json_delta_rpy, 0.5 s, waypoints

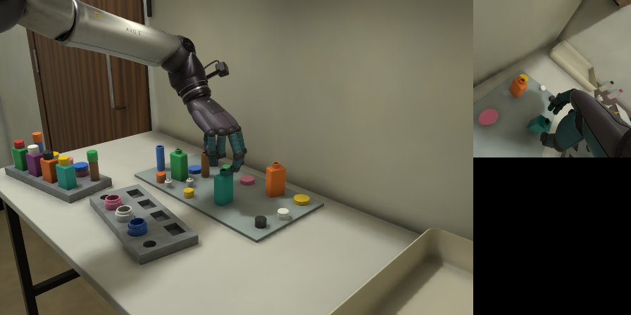R 620 -20 99, 0 0 -100, -3 -100 0, 43, tips 15 17 125, 24 76 125, 6 76 126, -10 40 66, -22 39 60. Base. Camera 32 -572 430, 70 61 -37, 66 -75 1

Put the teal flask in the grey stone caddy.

{"arm": {"position": {"x": 0.1, "y": -0.9, "z": -34.0}, "rotation": {"roll": -0.1, "pitch": 0.1, "yaw": 1.0}, "grip": 0.06, "thumb": {"thumb_x": 0.5, "thumb_y": 18.5, "thumb_z": -2.2}, "index": {"index_x": 0.0, "index_y": -13.3, "index_z": 0.1}, "middle": {"middle_x": 0.0, "middle_y": -14.0, "middle_z": -1.7}, "ring": {"ring_x": 0.0, "ring_y": 0.5, "ring_z": -0.9}, "little": {"little_x": 0.6, "little_y": 0.5, "little_z": -1.0}}, "base": {"forward": 0.0, "left": 0.2, "turn_left": 0.0}}
